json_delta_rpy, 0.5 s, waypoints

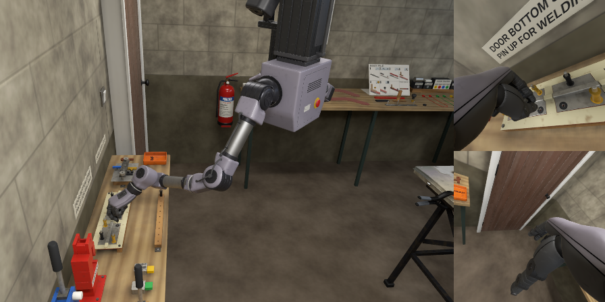R 454 -396 1216, 0 0 -100, 100 0 0, 96, tips 15 -12 123, 26 105 124, 5 106 125, -16 106 122, -40 102 103. L 416 632 923, 5 11 -99, -42 -90 -12, 1, tips 16 -39 123, 21 -55 125, 5 -56 125, -12 -43 56, -28 -40 51. Base. Camera -654 1324 1892, 53 -71 -46, -78 -62 5

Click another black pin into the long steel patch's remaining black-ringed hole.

{"left": {"position": {"x": 1.4, "y": 0.5, "z": -3.1}, "rotation": {"roll": 0.3, "pitch": -0.2, "yaw": 0.0}, "grip": 0.00, "thumb": {"thumb_x": 1.0, "thumb_y": -21.0, "thumb_z": -9.0}, "index": {"index_x": -1.0, "index_y": 10.0, "index_z": -4.0}, "middle": {"middle_x": 0.0, "middle_y": 13.0, "middle_z": -7.0}, "ring": {"ring_x": 0.2, "ring_y": 0.6, "ring_z": 0.4}, "little": {"little_x": 0.3, "little_y": 0.3, "little_z": 0.2}}, "base": {"forward": -0.2, "left": 0.2, "turn_left": 0.0}}
